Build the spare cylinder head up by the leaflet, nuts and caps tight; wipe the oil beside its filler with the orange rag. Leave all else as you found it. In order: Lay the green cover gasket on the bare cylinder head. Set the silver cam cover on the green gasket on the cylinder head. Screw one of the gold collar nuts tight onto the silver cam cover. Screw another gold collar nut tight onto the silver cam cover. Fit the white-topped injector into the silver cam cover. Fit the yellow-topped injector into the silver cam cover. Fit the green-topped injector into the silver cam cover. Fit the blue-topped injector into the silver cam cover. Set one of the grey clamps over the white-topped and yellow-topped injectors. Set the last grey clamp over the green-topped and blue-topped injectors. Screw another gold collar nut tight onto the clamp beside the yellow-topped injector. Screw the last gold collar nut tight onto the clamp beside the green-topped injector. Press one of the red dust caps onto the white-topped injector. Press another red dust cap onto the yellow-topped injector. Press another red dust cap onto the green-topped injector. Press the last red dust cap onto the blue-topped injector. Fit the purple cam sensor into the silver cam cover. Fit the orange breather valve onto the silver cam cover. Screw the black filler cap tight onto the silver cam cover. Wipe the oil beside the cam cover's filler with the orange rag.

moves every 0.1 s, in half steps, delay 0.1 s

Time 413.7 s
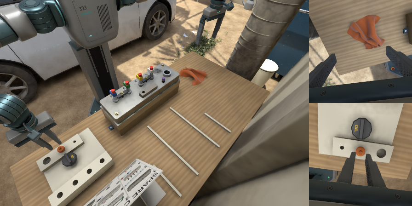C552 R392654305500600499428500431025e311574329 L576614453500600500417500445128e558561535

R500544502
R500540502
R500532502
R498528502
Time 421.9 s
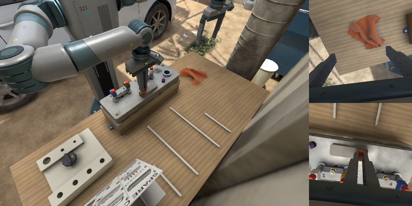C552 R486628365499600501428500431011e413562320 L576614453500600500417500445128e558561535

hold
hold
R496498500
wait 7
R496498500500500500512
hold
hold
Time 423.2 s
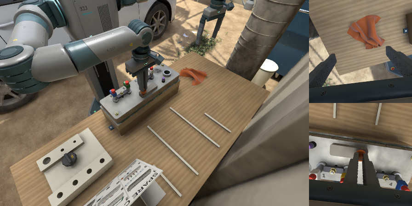C552 R486628364499600501428500431023e413562320 L576614453500600500417500445128e558561535

hold
hold
R498478502
R498446500500500500504
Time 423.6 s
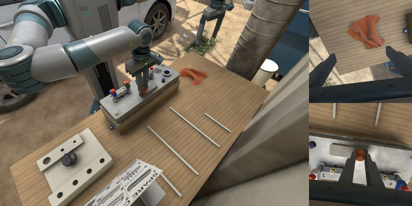C552 R486627364499600501428500431023e413562320 L576614453500600500417500445128e558561535

R485430488500502500500
R461442469500506500506
R430474444500510500500
R405504420500516500506
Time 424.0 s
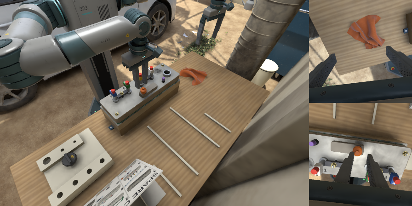C552 R482618361499600501426500432033e408557319 L576614453500600500417500445128e558561535

R386526408500518500500
R379536401500520500507e357524467
R377540401498518500500
R379540401498518500506
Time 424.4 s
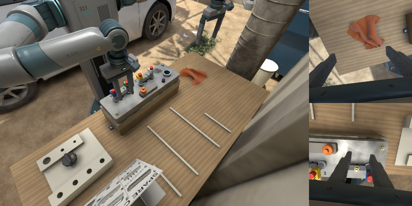C552 R463623345500600501420500440046e385561312 L576614453500600500417500445128e558561535

R377540401500518500500
R377540401500520500506
R377540399500520500500
R377540399498520502506e365518517
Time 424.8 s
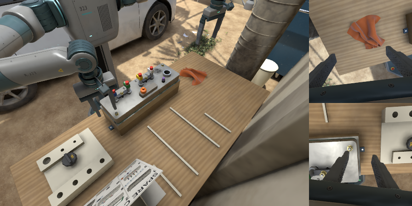C552 R444630328501600501414501449058e360566312 L576614453500600500417500445128e558561535

R379540401498520502500
R379538401498520502506
R379540401498520500500
R379540401498518500505
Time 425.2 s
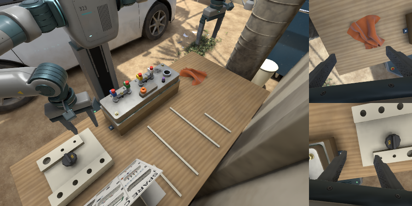C552 R425636312500600500409500459070e339569316 L576614453500600500417500445128e558561535

R384544404498518500500
R393548413498516500500
R419564434498514500500
R448582460
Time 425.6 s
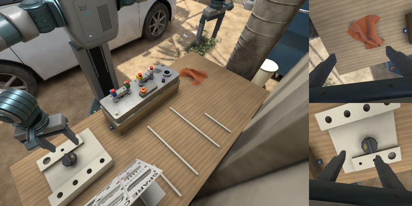C552 R407645297501600500405501468075e325572321 L576614453500600500417500445128e558561535

R474576481e494516503
R491550493
hold
hold
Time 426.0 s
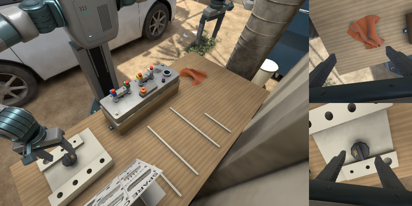C552 R404655294500600500405500470075e324574322 L576614453500600500417500445128e558561535

hold
hold
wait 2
R502498504
hold
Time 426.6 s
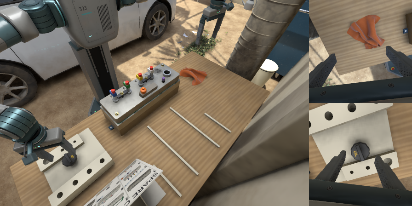C552 R404655294500600499405500470075e324574322 L576614453500600500417500445128e558561535

R502498504
hold
hold
R500502502
R498520502
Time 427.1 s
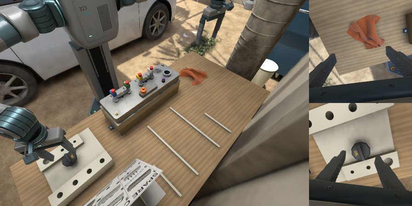C552 R405655294500600499405500470075e324574321 L576614453500600500417500445128e558561535

R498540502502500500500
R498554502
R498558500
R498550500
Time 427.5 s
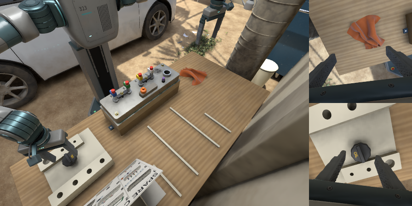C552 R405661294500600500405500469075e326576321 L576614453500600500417500445128e558561535

R498540502
R498532502
R498526502
R498518502
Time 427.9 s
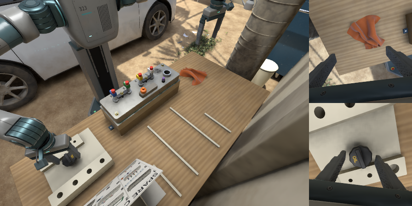C552 R405668294500600500405500470075e327579321 L576614453500600500417500445128e558561535

hold
hold
R500498502500502502460
R500498502500500502460
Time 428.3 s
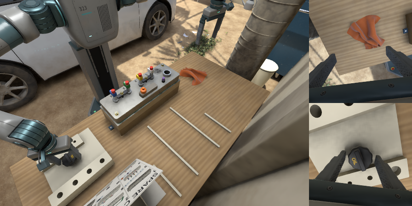C552 R404670294500600500405500470075e327579321 L576614453500600500417500445128e558561535

R500498502500500500460
R500498500500500500490
R498498500500500500490
R498498502500500500490
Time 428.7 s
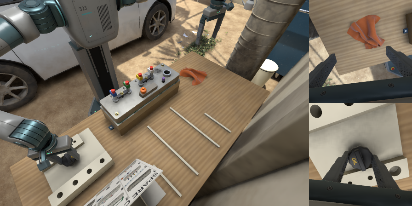C552 R404670294500600500405500470058e327579321 L576614453500600500417500445128e558561535

hold
R500498502
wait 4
R498466502
R498434502
R500402500e488466503
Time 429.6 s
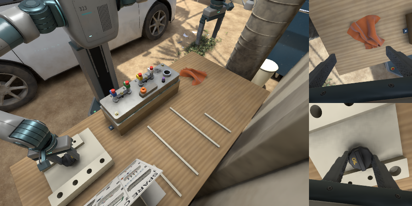C552 R404668294500600500405500470058e326578321 L576614453500600500417500445128e558561535

R500390502
R500382500
R500382502
R500380502
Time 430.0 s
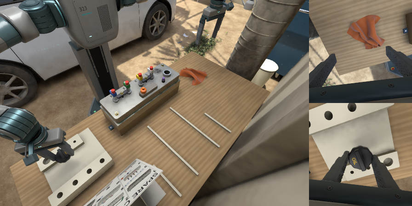C552 R405650294500600500405500470058e324572321 L576614453500600500417500445128e558561535

R498382502
R498382502
R498382502
R500382502e517462494
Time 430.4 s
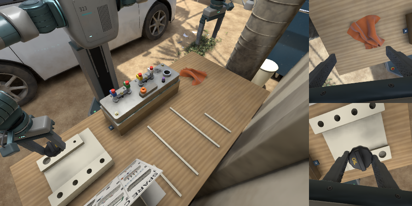C552 R405631294500600500405500470058e324568322 L576614453500600500417500445128e558561535

R504384502500498500500
R515396514500484500500
R531414532500464500500
R558442559500430500500
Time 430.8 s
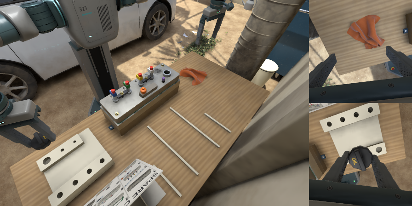C552 R406614295500600500406500466058e327562321 L576614453500600500417500445128e558561535

R585468582500398500500
R603486601500378500500
R610494607502368500500e600488467
R612496610502366500500e608482470
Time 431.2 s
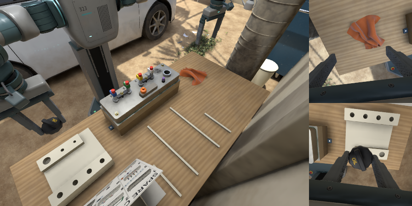C552 R419608308500600500438500422058e339560316 L576614453500600500417500445128e558561535

R612496610502364500500
R612498610502364498500
R612498612502364498500
R612498610502366498500
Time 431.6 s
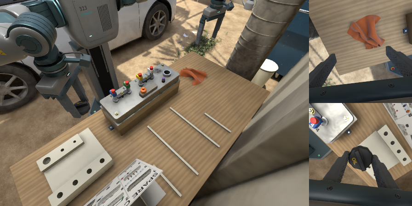C552 R438608326499600500510500400058e359558312 L576614453500600500417500445128e558561535

R612498610502366498500e644498495
R612496610502366498500e649496503
R612496610502364498500e650498511
R612496610500364498500e651500520
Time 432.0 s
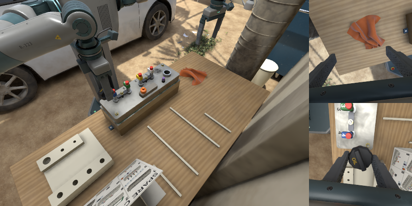C552 R456608343499600500576501435058e383557313 L576614453500600500417500445128e558561535

R612498610500364498500e649484531
R612498608500364498500e646476541
R610496607502366498500e641478549
R610496607502364498500
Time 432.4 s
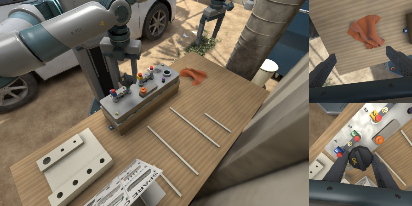C552 R475607361499600500600501506058e407554319 L576614453500600500417500445128e558561535

R610496607502364498500
R610498607502364498500
R610498607502364498500
R610496609502364498500e629506589
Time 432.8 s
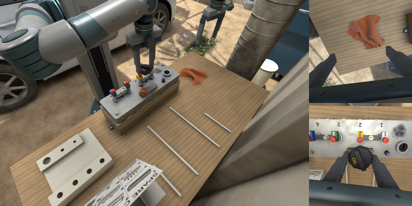C552 R493607379499600500568501573058e430555330 L576614453500600500417500445128e558561535

R608498607500366498500e616480596
R603506601500372496500e602478594
R589520587500386496500e583494582
R561548562502420496500
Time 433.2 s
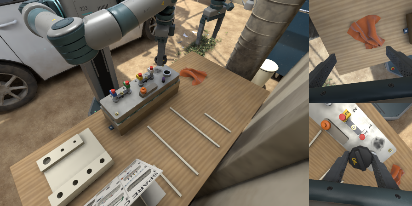C552 R511608396499600500501500600058e448553346 L576614453500600500417500445128e558561535

R534570534
R513562512500484498500
hold
R498510500
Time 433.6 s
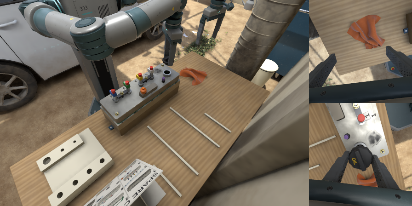C552 R517617402499600500474500597058e452559349 L576614453500600500417500445128e558561535

hold
hold
hold
hold
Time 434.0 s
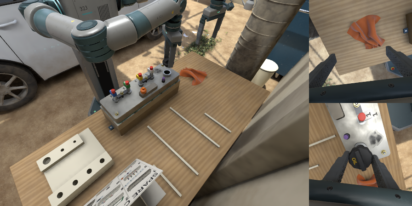C552 R517618403500600500474500597058e452559349 L576614453500600500417500445128e558561535

R496498500
R492498497
hold
hold
hold
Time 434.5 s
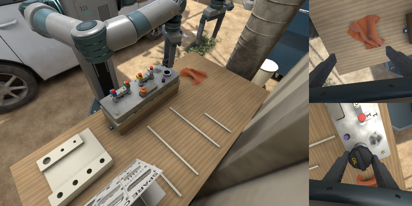C552 R517618402500600500474500597058e451559349 L576614453500600500417500445128e558561535

hold
R498516502
R498534502500500498500
R498550504500498498500
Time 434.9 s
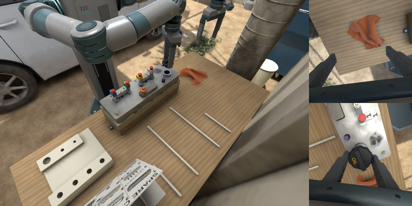C552 R517620402500600500474500597058e452560349 L576614453500600500417500445128e558561535

R500552502
R498542502
R498530502500500498500
R498520500
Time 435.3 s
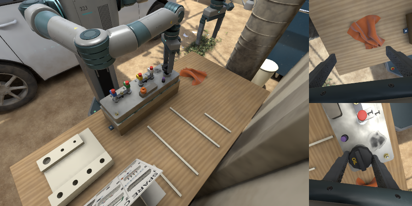C552 R517628403501600500474500596058e452565348 L576614453500600500417500445128e558561535

R496516500
hold
R498504502
hold
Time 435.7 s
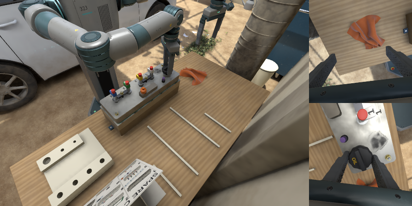C552 R517630402501600500474501596058e451566348 L576614453500600500417500445128e558561535

hold
R498502502500544500500e502500502
R498502502500590500500
R498502502500628500500
R498502502500642500500e504498504
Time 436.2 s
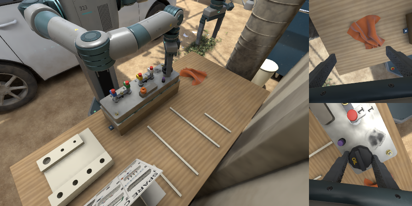C552 R517630402501600499510501599058e452566348 L576614453500600500417500445128e558560535

R498502502500646500500
R498502502498646500500
R498502502498646500500e505496507
R498502502498646500500
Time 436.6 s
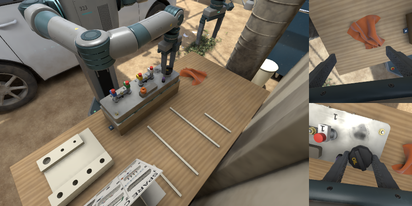C552 R517630402500600499579500561058e452565349 L576614453500600500417500445128e558561535

R498502502498648500500
R498502502498648500500
R498502502500648502500e504496504
R498502502500646502500
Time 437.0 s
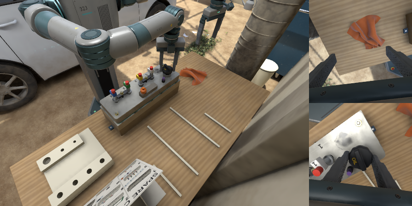C552 R517630402499600499599500484058e452565349 L576614453500600500417500445128e558561535

R498502502500646502500
R498500502500646502500
R498500502500648502500e504494504
R498500502500648502500
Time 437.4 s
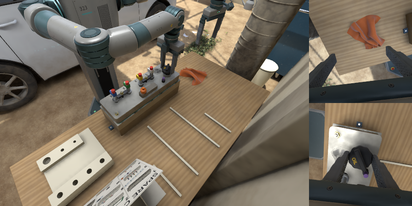C552 R517630402499600500556501417058e452564349 L576614453500600500417500445128e558561535

R498500502500648502500
R498500502500646502500
R498500502500646500500e500496500
R498500502500646500500
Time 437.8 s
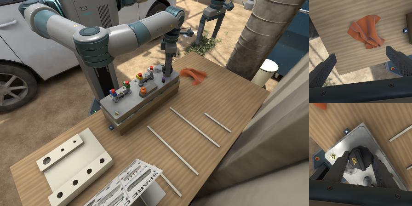C552 R517630403499600501478501402058e451563348 L576614453500600500417500445128e558561535

R498500502500648500500
R498500502500646500500e502492502
R498500500500646500500
R498500500500646500500e500484502
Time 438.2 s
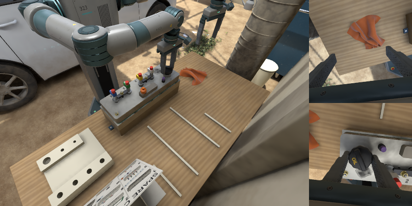C552 R517630403500600502414501450058e451561348 L576614453500600500417500445128e558560535

R498498500500646500500
R498498500500638500500
R498498500500600500500
R498498502500556500500
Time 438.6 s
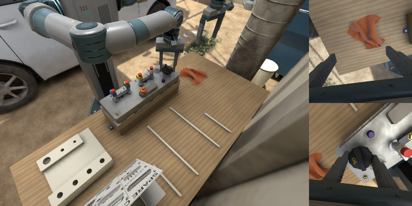C552 R517630403501600501403501523058e451559348 L576614453500600500417500445128e558561535

hold
hold
hold
hold
